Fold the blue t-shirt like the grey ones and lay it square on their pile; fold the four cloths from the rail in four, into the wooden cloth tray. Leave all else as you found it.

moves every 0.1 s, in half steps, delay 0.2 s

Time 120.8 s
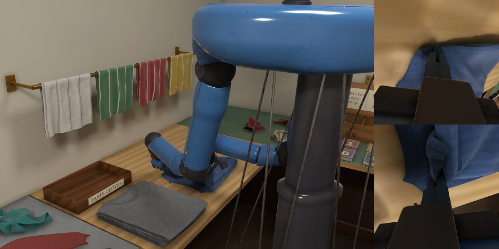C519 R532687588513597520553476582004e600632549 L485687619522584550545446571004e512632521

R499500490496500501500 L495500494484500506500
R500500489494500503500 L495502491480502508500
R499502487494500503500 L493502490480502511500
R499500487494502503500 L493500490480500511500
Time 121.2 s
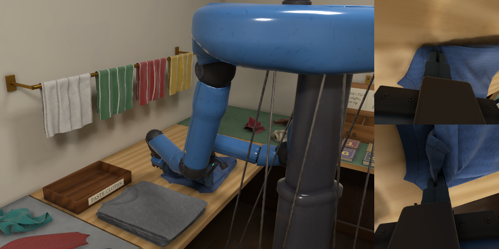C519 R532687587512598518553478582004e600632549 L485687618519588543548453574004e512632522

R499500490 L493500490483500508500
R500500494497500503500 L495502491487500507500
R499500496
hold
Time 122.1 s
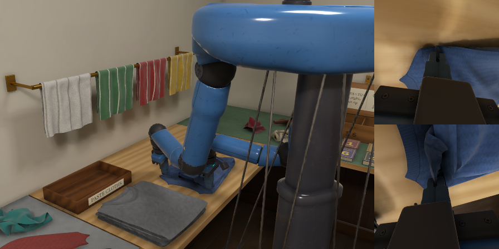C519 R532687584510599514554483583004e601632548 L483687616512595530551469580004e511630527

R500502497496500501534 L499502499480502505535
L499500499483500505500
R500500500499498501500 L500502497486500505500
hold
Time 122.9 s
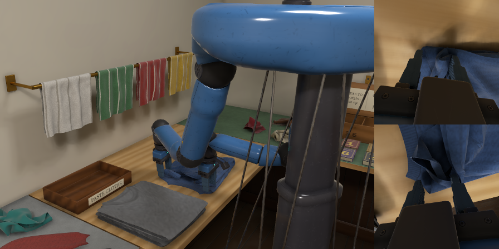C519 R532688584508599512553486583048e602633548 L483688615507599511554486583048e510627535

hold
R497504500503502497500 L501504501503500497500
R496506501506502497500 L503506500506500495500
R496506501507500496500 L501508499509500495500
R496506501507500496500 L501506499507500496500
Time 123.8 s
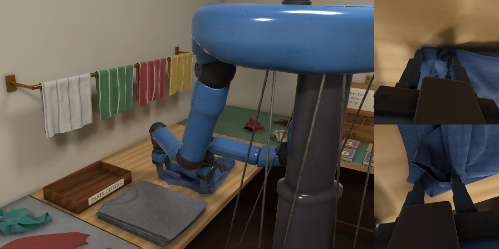C519 R531689584511598517553480582048e600632548 L483689615512598517553479582048e509628532

hold
R500502500 L501502501
R501504501 L501504501
R501506501 L501504501
R501506501
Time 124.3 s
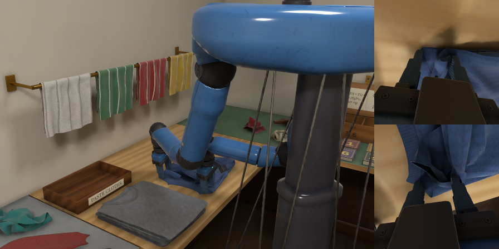C519 R531690584511598517553480582048e600632548 L483690615512598517553479582048e509628532

R501506501 L501504499
hold
L500506500
hold
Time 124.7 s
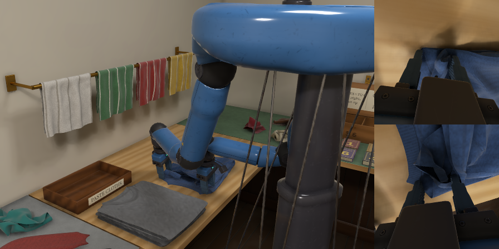C519 R531690584510598517553480582048e600632548 L484690615512598517553479582048e509628533

hold
R501506501 L501508501
hold
hold
R501508501
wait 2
R501506501500500497490 L500506500500500500490
R501506501500500497490 L500508500500500500490
R501506501501500499490 L501508501500500500490
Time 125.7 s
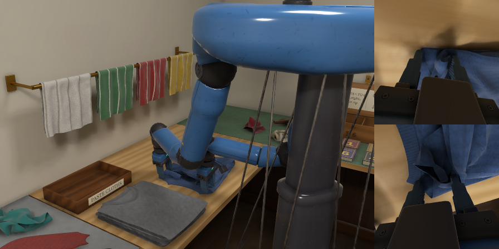C519 R531690584510598517554480582048e600632548 L484690615512598517553479582048e509628533

hold
R501506501500500497490 L500506500500500500490
R501506501500500497490 L499506499500500500490
R501506501501500499490 L499506499500500500490
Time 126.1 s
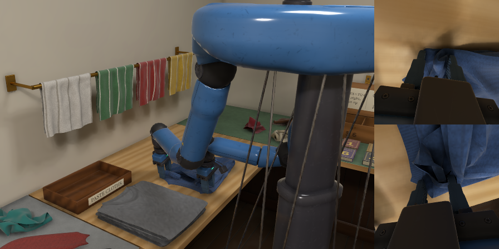C519 R531690584510598517553480582038e600632548 L484690616511598517553479582036e509628533

R501506501501500499490 L499508499499500499490
R501506501500502497490 L499508499499500499490
R501506501499502499490 L499508499499500501490
R501506501500500500490 L499508499499500501491
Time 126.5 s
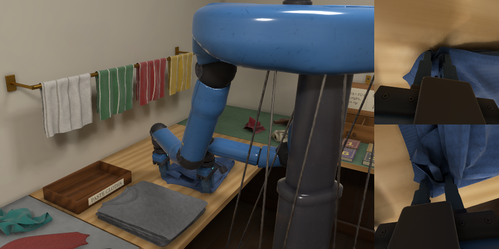C519 R531691584511598517553479582027e600632548 L484690616512598518553478582019e509628533

R501504501500500500491 L499510496497500500493
R500506500499500499492 L499510496497500500494
R500508500499500499495
L497508497
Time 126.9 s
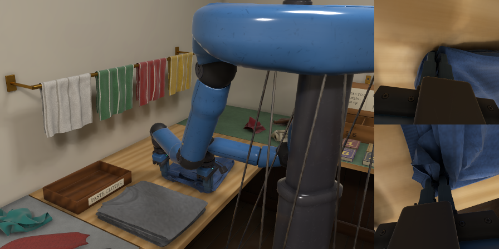C519 R531691585511598517554480582009e600632548 L484690616512598518553479582009e509628533

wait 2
R500506497 L499510499
R500506497499498499490
R500508500 L500508497
hold
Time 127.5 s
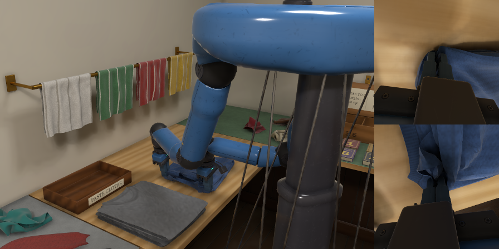C519 R531691585511598518554479582005e600632548 L484690616512598518553479582009e509628533

hold
hold
R501506499
hold
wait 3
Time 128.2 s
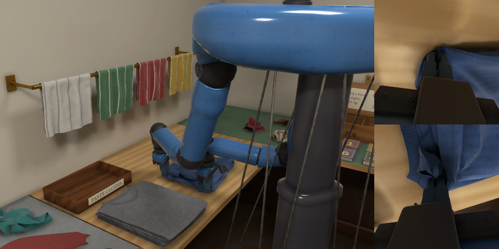C519 R531691585511598518553479582004e600632548 L484690616512598518553479582009e509628533

hold
R500508500
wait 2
R501500499 L499502499
R503490500 L500494500
R503478503 L503482503499500501500
R503466506 L503470506
R505462506501500501500 L504464507
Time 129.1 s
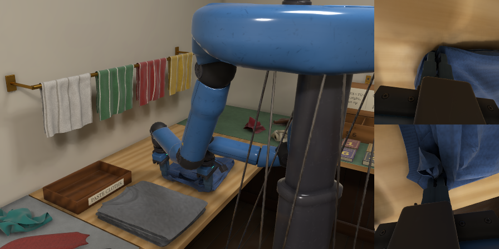C519 R531689585511598517553479582004e600632548 L484689616512598517553479582008e509628533

R507464507 L507464510
R508464512503500503500 L508466512
R508464514 L508464514
R511466515503500503500 L509466516
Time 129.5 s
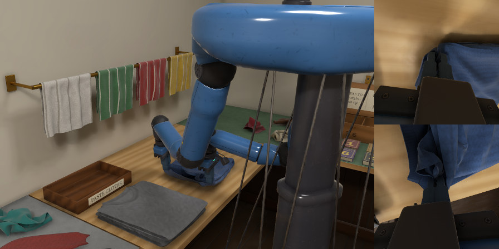C519 R532681587510598518553480582004e601632548 L485681618511598517553480582008e510628534

R511468515 L509468516
R509474513501498501500 L509474513
R507482510501498501500 L508480509
R504490504 L504488504
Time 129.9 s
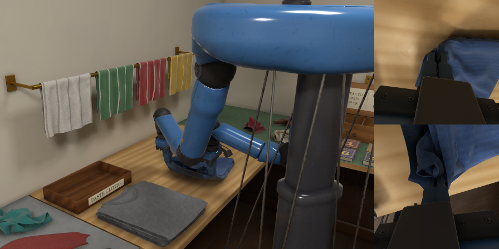C519 R535674590508598519554480582004e602633549 L487674621511598517553480582008e510626537

hold
R500500500 L500500500
hold
hold
hold
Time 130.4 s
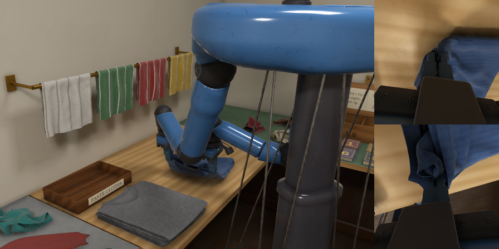C519 R535672591507598520553479582004e603633549 L488672622511598517553480582008e510626538

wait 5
R501494499e500494500 L499494499e501494499
R501482499e500482500 L499480499e501482499
R500466500e500468500 L501466499e501468499
R500454500e499460501 L501454499e500460500
R501448499e499458501 L501448499e500458500
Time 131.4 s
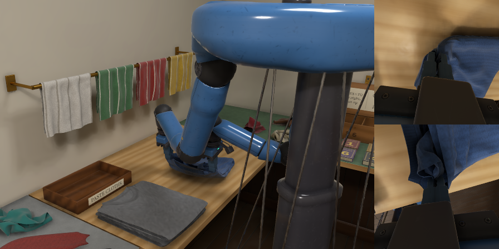C519 R535670591507598520553479582004e603631549 L488670622511598517553480582008e510624538

R501452499e499458501 L500452500e500458500
R500458500e500458500 L500458500e500458500
R500458500e500458500 L500458500e500458500
R500458500e500458500 L500458500e500458500
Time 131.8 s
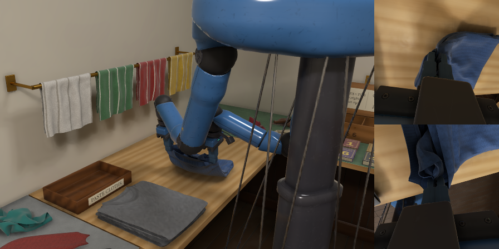C519 R535659591507598520553480582004e603622549 L488660622511598517553480582008e510615538

R499458499e500458500 L500458500e500458500
R499460499e500458500 L500458500e500458500
R500460500e500460500 L500460500e500460500
R501466499e501462499 L500466500e501462499
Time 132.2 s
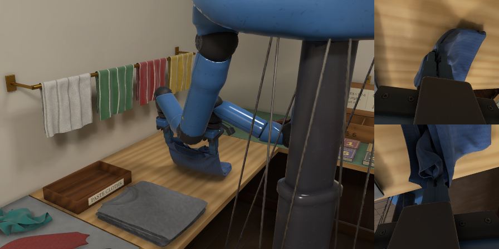C519 R535650591507598520553480582004e602612549 L488650622511598517553480582008e510606538

R501478499e504468499 L500478500e500468497
hold
hold
hold
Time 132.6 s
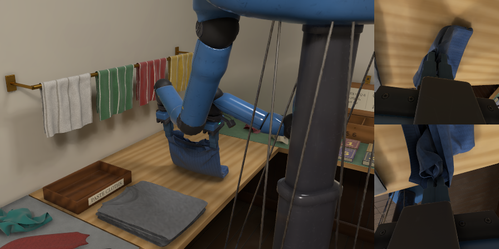C519 R535643591507598520553479582004e603604549 L488643622511598517553480582008e510597538

hold
hold
R500498500
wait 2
R501498501
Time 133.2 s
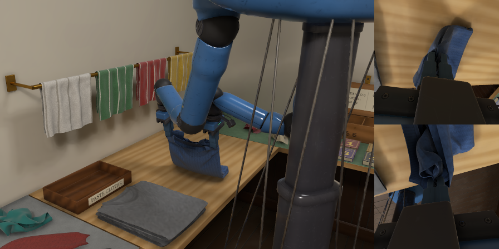C519 R535643591507598520553480582004e603604549 L488643622511598517553480582008e510597538

R507490505501496499500 L503490497503496500500
R514480509504492496500 L506480497506490497500
R522470515506490492500 L510470496507486496500
R527464521507486490500 L513462493509484495500
R530460524507484490500 L514460492512482495500
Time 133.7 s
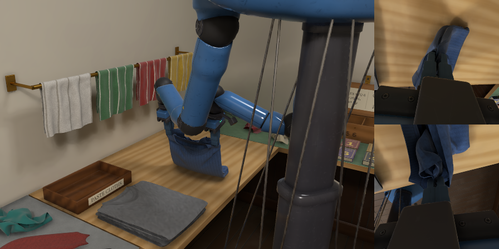C519 R537640593508597522549477584004e603604549 L489641622511597520549477584008e510598537

R530460527507484490500 L514458492512482495500
R529460528512482492500 L516460491510480496500
R527462529513478493500 L513462491513478496500
R527462529513478496500 L515462489513478496500
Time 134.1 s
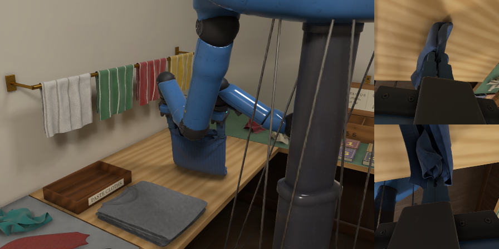C519 R544632598511595529537469588004e604604549 L492632620511595529536469588008e512600532

R527462529513478496500 L515462489513478496500
R527462529513478496500 L516462488513478496500
R526462531513478496500 L516462485511478498500
R526462531513476496500 L516462485511476498500
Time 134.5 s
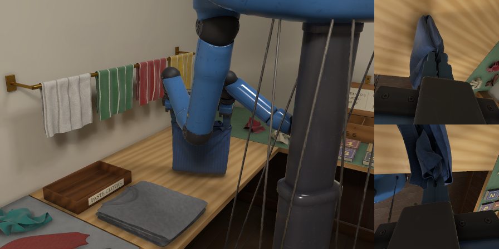C519 R550623605508592539521460589004e608605549 L495623618508591540520459589008e515602526

R524462532514476498500 L518462484513476496500
R524460532513476499500 L522462482513476499500
R523460531513474499500 L522462480511474500500
R520460531514472501500 L524460478514472501500
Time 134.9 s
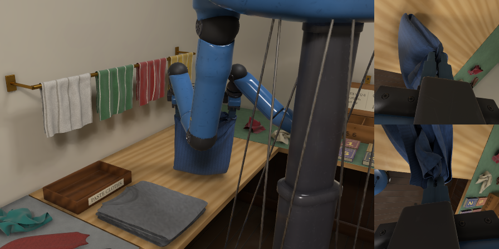C519 R555615612502587549504451587004e611606548 L499615614501587549503451587008e518604520

R520460531514474501500 L525458477514472501500
R519460526514474501500 L525460477511474500500
R515460525513474502500 L525462477511476500500
R512460522510476502500 L522460477510476502500
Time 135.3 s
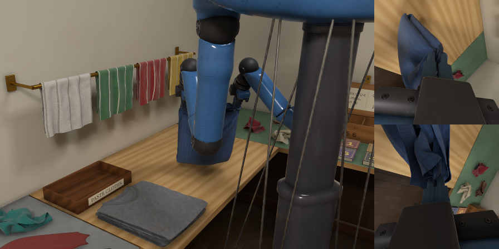C519 R560606619491582556487443581004e615606547 L504606609490582556486443581008e522606514

R509460519510478502500 L522462477508478503500
R505468514508482503500 L518470481507482502500
R502478509507488502500 L512478486506488500500
R503488503503494500500 L505488493503494500500
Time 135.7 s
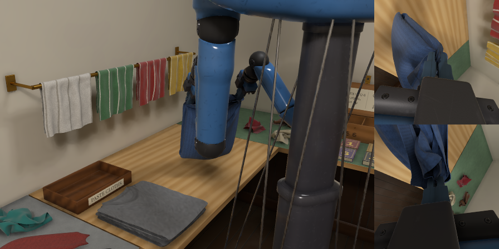C519 R562598623479578559474437573004e617606547 L509598604478577559474437573008e524606510

hold
R500498500 L500498500500498500500
hold
hold
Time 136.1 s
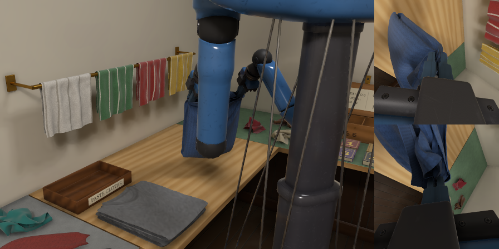C519 R563596624476577560471436571004e617606548 L510596603476576560471435571008e524606510

hold
hold
hold
hold
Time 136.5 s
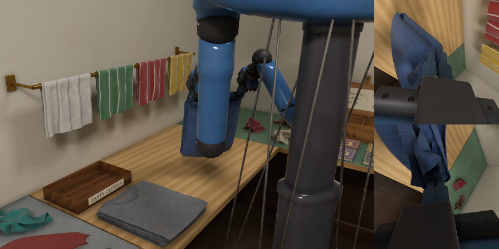C519 R563596624476577560472436571004e617606548 L510596603475576560471436571008e525606510

hold
hold
hold
hold
hold
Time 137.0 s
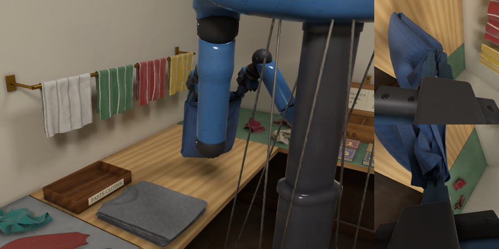C519 R563596624476577560472436571004e617606548 L510596603475576560471436571008e525606510

hold
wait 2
B498500503
B493501512
B485503525
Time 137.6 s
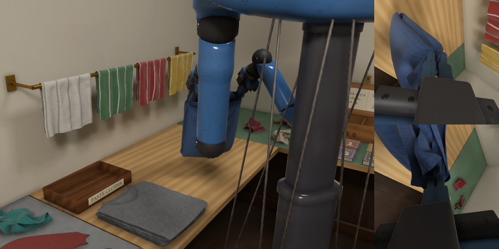C519 R563596624476577560472436571004e617606548 L510596603475576560471436571008e525606510

B477504537
B470505548
B464506558
B459506565
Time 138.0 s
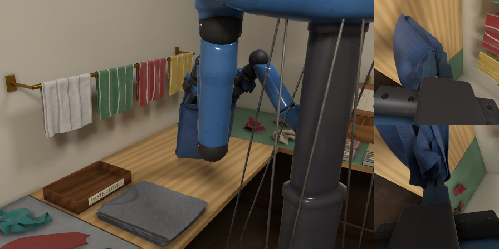C519 R555596618472577557467436569004e615606544 L504596593471577557466436569008e525606500

B456506570
B455506574
B455505574
B456505571
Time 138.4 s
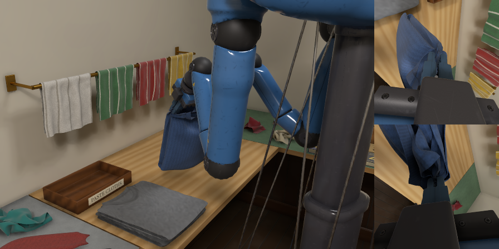C519 R538596592461577551454436561004e610606533 L493596557461577551453436560008e532606472

B459506567
B463505561
B468504552
B475504541
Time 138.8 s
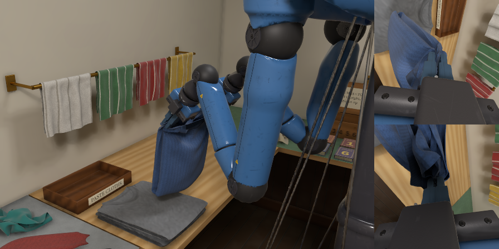C519 R525596561451576542442436549004e609606519 L489596518450576541441435549008e545606443

B483504529
B491502516
hold
hold
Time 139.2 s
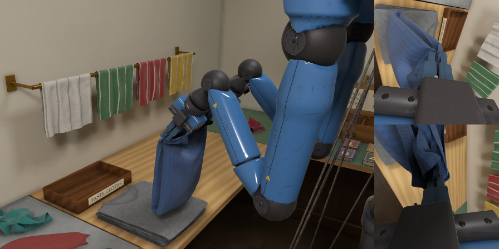C519 R521595541446576535436435541004e609606511 L491595494445576535435435540008e556606427

hold
hold
hold
hold
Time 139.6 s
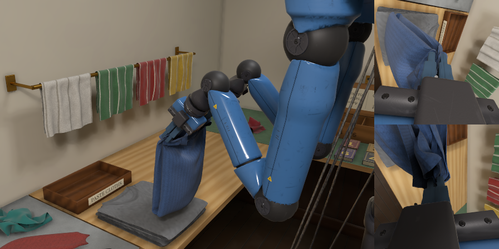C519 R520596541446577534435436541004e609606511 L490596494445577534435436540008e556606427

hold
hold
hold
hold
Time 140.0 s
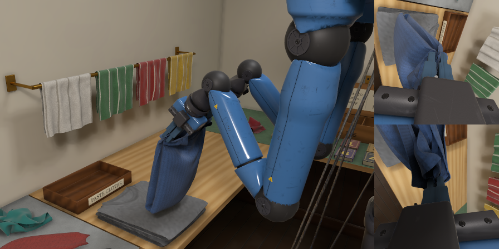C519 R521595541446576535435436541004e609606511 L491596493445576534435435540008e556606427

hold
hold
hold
hold
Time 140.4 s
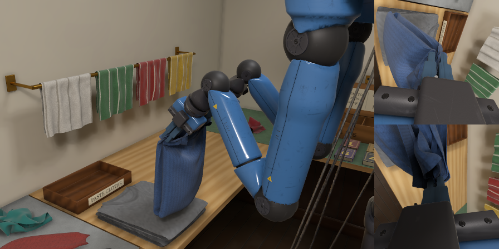C519 R520596541446577534435436541004e609606511 L490596493445576534435436540008e556606427

hold
hold
hold
hold
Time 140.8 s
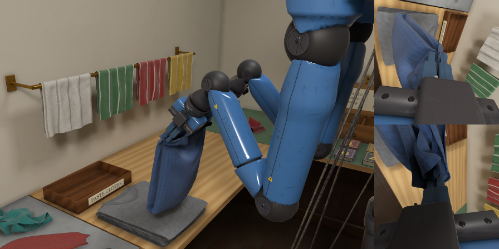C519 R521596541446576534435436541004e609606511 L491596493445576534435435540008e556606427

hold
hold
hold
R510504496 L510504496499500499500
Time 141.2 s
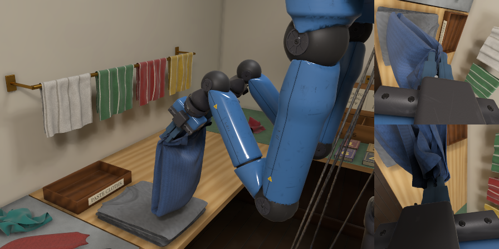C519 R520596541446577534435436541004e609606511 L490596493445576534435436540008e556606427

R523510492499500499500 L523510492
R534518487497498494500 L534518487499500496500
R543524485496498493500 L542524483497500494500
R540530485497500494500 L540528485497500494500
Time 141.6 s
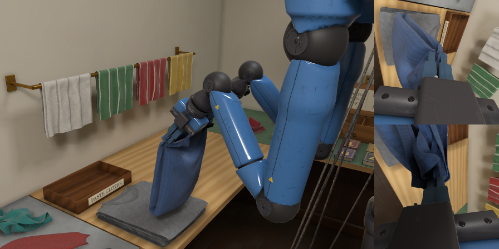C519 R523597540446577534435436541004e612607511 L493597492446577533434436541008e558607425

R532534487497500494500 L534532487496500493500
R523540490496498493500 L526540490496498493500
R516546494496498493500 L520548492496498493500
R513550496497498494500 L517550492497498494500
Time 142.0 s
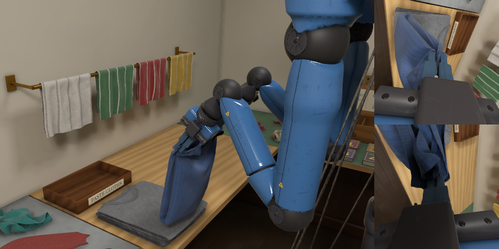C519 R531603537450580532432440542004e621607509 L501603489449580531432440542008e563607418

R510546496497498494500 L513546493497498494500
R501530501496498496500 L503530500
R488514511497498497500 L488514508497500497500
R469506520 L469506520
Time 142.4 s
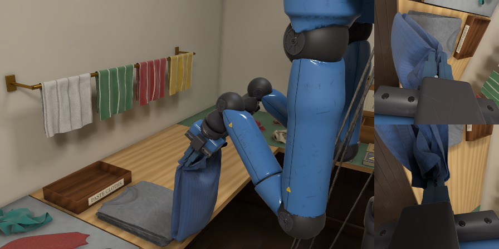C519 R534614536453583529429445543004e629607508 L505614488453583528428445543008e566607412

R455506528 L455504528
R449504533499500499500 L449504531500498497500
R451504532 L451504532
R455504528500500497500 L455504528
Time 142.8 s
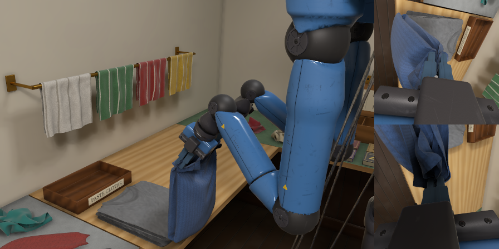C519 R528616540454584527428446543004e622607509 L499616491454584527428446544008e563607417

R461506525500500497500 L459506524499500499500
R464510523 L462510524
R464512523499500499500 L462512524499500499500
R462514524 L462514524
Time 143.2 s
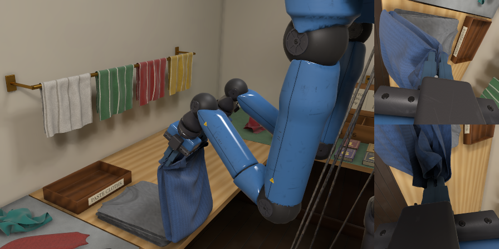C519 R518618547456586527426448544004e611607512 L489618498455585526427448544008e557606426

R461516525499500499500 L462516524500500497500
R462516524500500497500 L462516524
R464516523499500496500 L464516523499500499500
R467518523 L465518521497500497500
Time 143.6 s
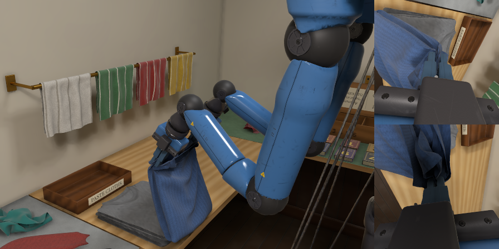C519 R509621552457586526426450545004e603605515 L480621503457586526426450544008e551605432

R467520523497500497500 L467520523499500496500
R467522523497500497500 L467522523499500496500
R465522521499498496500 L465524521499500496500
R467524520499498496500 L465524521499500496500
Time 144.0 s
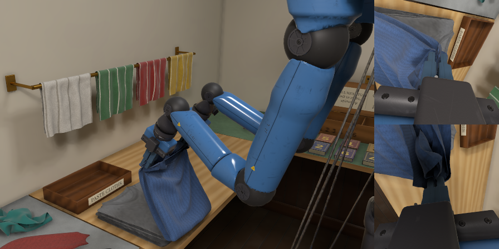C519 R501626557459588525425452545004e596603518 L472626509459588524425452545008e545603438

R468526521497500497500 L469524520497500497500
R475522517497500497500 L477520516
R483514511 L483514511499500499500
R493506504 L491506505
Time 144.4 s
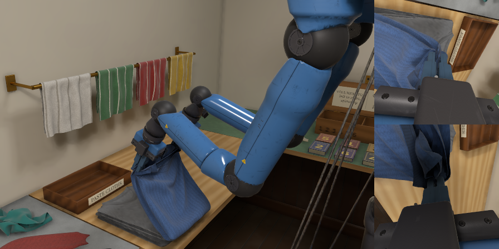C519 R494632562462589523423455546004e588600521 L465632514462590523423455546008e539600443

hold
hold
hold
hold
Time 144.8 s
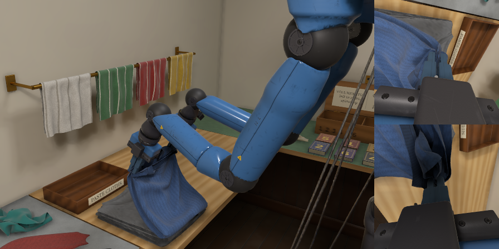C519 R491634564462590522423456546004e586599522 L462634515462590522423456547008e537599445

hold
hold
R501498499 L501498499
R504498496 L504498496 B502500500
